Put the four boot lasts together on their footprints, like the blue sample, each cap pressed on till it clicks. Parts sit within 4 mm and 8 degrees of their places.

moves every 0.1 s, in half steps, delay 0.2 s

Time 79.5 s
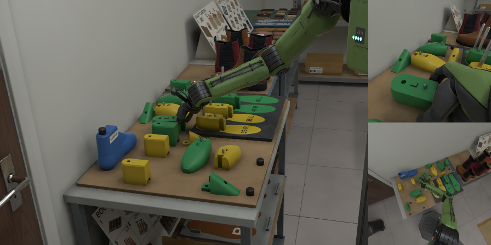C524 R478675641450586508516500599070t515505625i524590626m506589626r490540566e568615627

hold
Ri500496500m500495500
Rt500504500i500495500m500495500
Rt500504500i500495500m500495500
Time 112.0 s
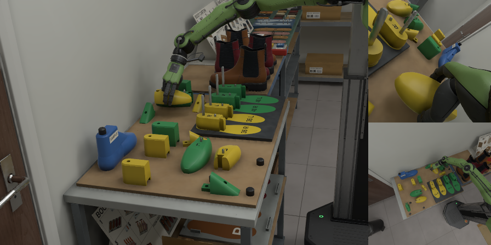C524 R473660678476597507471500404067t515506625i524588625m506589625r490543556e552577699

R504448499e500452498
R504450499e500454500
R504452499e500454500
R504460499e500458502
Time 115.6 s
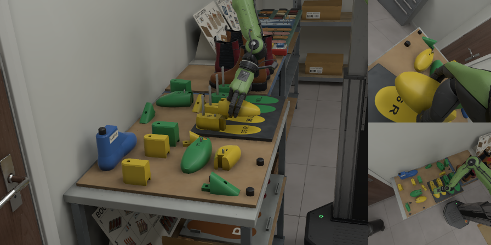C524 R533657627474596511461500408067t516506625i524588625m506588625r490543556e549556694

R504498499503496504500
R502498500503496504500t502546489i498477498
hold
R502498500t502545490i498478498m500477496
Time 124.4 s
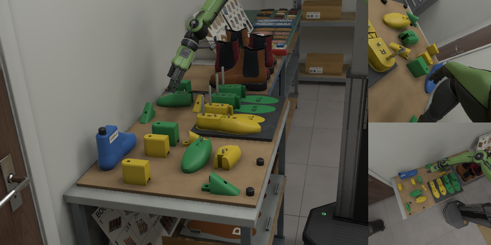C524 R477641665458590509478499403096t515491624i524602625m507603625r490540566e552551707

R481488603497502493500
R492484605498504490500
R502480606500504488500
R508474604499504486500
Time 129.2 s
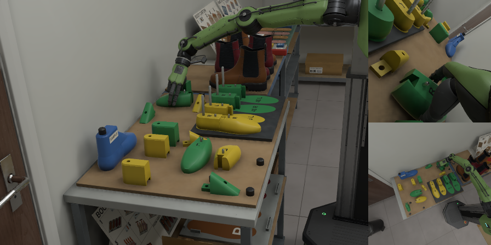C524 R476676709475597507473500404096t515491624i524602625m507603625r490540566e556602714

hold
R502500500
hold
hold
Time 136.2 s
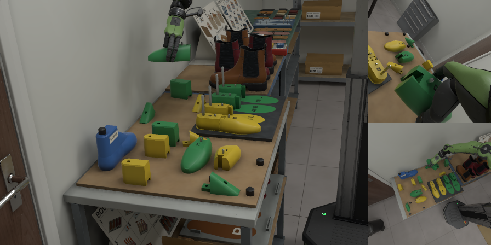C524 R479615658471596495496494400076t515502625i523591626m506596625r490542556e549530702

R554504412496494501500
R562512421496500501500
R566518432496506501500
R566524451496514499500
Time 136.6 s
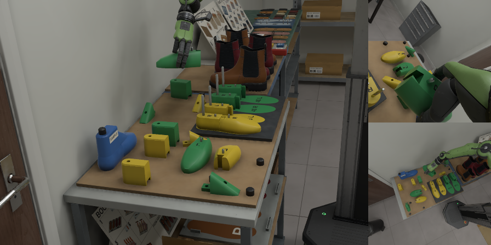C524 R489616639471595492501492400076t515502625i524591626m506596625r490542556e548527699

R563528469496520499500
R555534489493526497500
R545534503493530497500
R534534516495534497500
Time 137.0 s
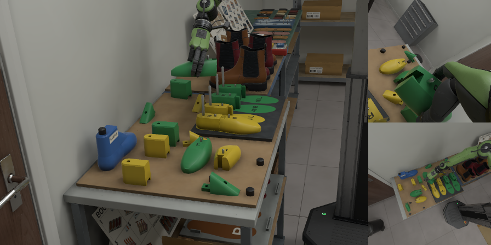C524 R503622630471595493489490401076t515502625i524591626m506596625r490542556e549530702

R527532523495534497500
R520530529496536499500
R516528531498536498500
R513528536498536498500
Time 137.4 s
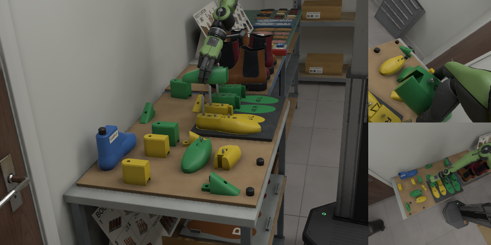C524 R509629633471596497465486407076t515502625i524591626m506596625r490542556e552538708

R511526537498534498500
R508520529498526500500
R504510520500518500500
R502504508
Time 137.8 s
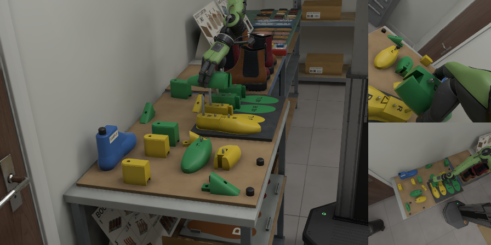C524 R512635641472596502443485420076t515502625i524591626m506596625r490542556e556545714

R502500502500502500500
R502498498
hold
B500500501
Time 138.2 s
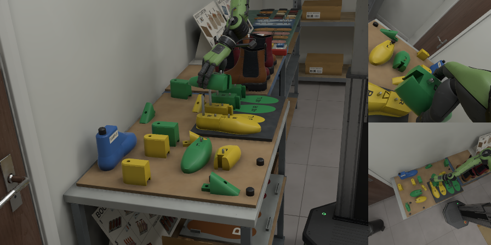C524 R512637643472596504438485423076t515502625i524591626m506596625r490542556e557547715

B500500511
B500500526
B500500539
B500500537
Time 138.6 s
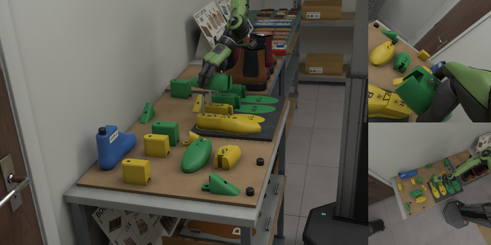C524 R513637638472596502441485421076t515502625i524591626m506596625r490542556e556547711

B500500523
B502500506
B507500499
B513500498
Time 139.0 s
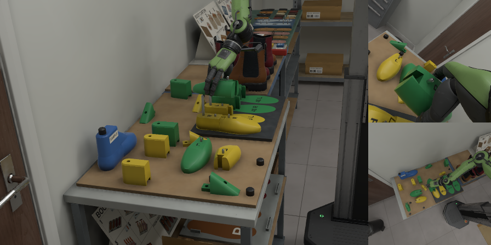C524 R516637625472596501447485417076t515502625i524591626m506596625r490542556e553546702

B520500499
B527500500
B533500500
B539500501
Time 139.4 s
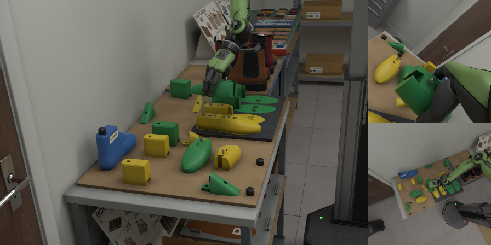C524 R513637619472596500446485417076t515502625i524591626m506596625r490542556e551547695

B544500501
B550500501
B554500501
B559500501
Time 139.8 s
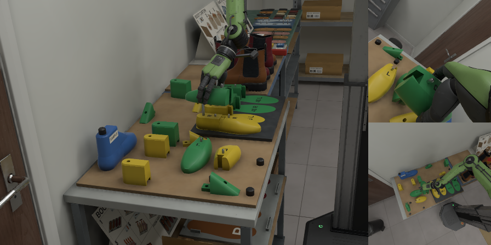C524 R508637602472596500447485417076t515502625i524591626m506596625r490542556e545547677

B563500501
B566500501
B569500501
B572500501
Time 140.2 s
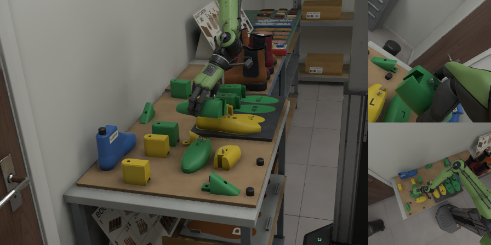C524 R500637576472596500447485417076t515502625i524591626m506596625r490542556e537547652

B574500501
B575500501
B576500501
B576500501
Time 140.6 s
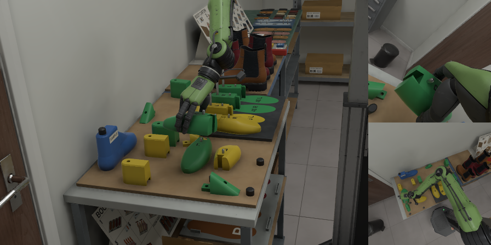C524 R491637546472596500447485417076t515502625i524591626m506596625r490542556e528547623

B575500501
B574500501
B573500501
B571500501
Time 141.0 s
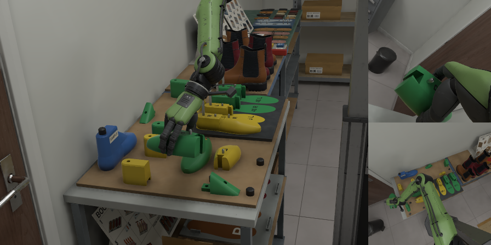C524 R481637516472596500447485416076t515502625i524591626m506596625r490542556e518546592

B568500501
B566500501
B562500501
B557500501
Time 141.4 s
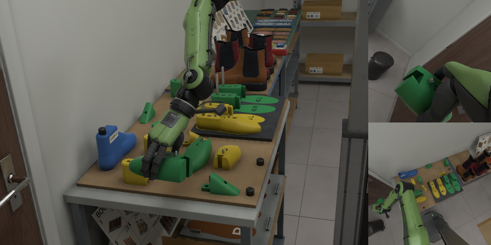C524 R473637487472596500447485416076t515502625i524591626m506596625r490542556e509546564

B553500501
B548500501
B542500501
B536500500
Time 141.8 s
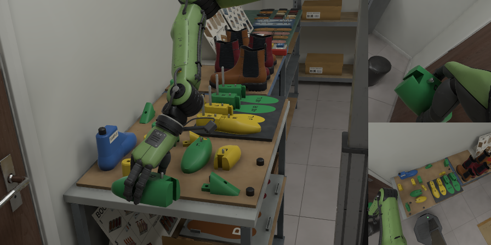C524 R466637465472596500448485416076t515502625i524591626m506596625r490542556e503546542

B531500500
B525500500
B518500500
Rt501549491i499476499r500501499 B511500500
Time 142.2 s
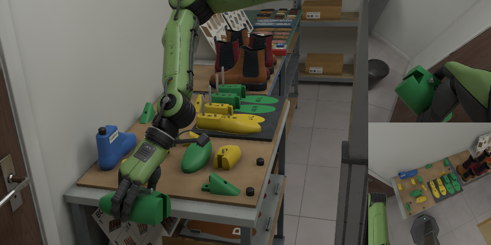C524 R462637452472596500448485416076t515502625i524591626m506596625r490542556e499546529

hold
B501500497
B500500490
B500500482
